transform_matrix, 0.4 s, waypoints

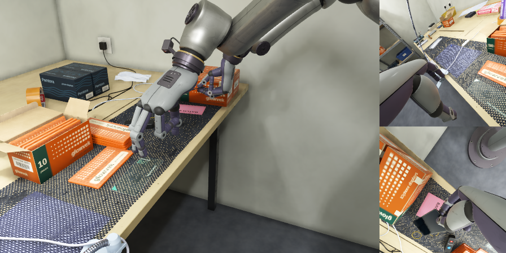R 731 -89 103, 89 14 -43, -43 -6 -90, 0, tips 18 43 136, 23 58 137, 5 54 137, -11 28 71. L 593 366 157, 7 -1 -100, -17 -99 0, 88, tips 16 1 137, 27 -104 138, 5 -104 138, -11 -30 88. Camera 255 823 469, 45 -77 -45, -87 -50 0
right matrix: 0.151 -0.427 0.892 0.731 -0.989 -0.063 0.137 -0.089 -0.002 -0.902 -0.432 0.103; gripper: 0.000; thumb: 0.018 0.043 0.136; index: 0.023 0.058 0.137; middle: 0.005 0.054 0.137; ring: -0.011 0.028 0.071
left matrix: 0.983 -0.171 0.067 0.593 -0.170 -0.985 -0.013 0.366 0.068 0.001 -0.998 0.157; gripper: 0.088; thumb: 0.016 0.001 0.137; index: 0.027 -0.104 0.138; middle: 0.005 -0.104 0.138; ring: -0.011 -0.030 0.088

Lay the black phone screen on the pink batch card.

right matrix: 0.313 -0.436 0.844 0.748 -0.950 -0.145 0.278 -0.122 0.001 -0.888 -0.459 0.072; thumb: 0.019 0.078 0.118; index: 0.021 0.039 0.128; middle: 0.005 0.036 0.126; ring: -0.011 0.028 0.070
left matrix: 0.983 -0.171 0.066 0.594 -0.170 -0.985 -0.012 0.366 0.067 0.001 -0.998 0.157; thumb: 0.017 0.001 0.137; ring: -0.011 -0.031 0.089
